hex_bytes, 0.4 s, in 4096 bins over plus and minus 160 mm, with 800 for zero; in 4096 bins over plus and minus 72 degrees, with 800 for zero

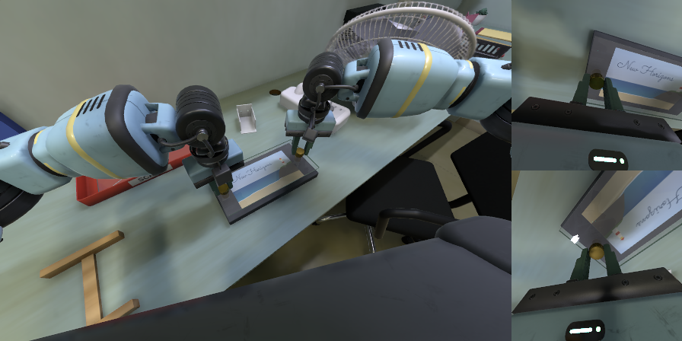R 131 371 345, 0 100 0, -100 0 2, 26. L -83 371 219, 1 100 0, 85 -1 53, 25. Base. Camera 1189, 0 81 59, 100 0 0

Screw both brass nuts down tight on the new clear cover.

7FF7FD802805802D6CD697FD7F98027F57F4D66D77800800800
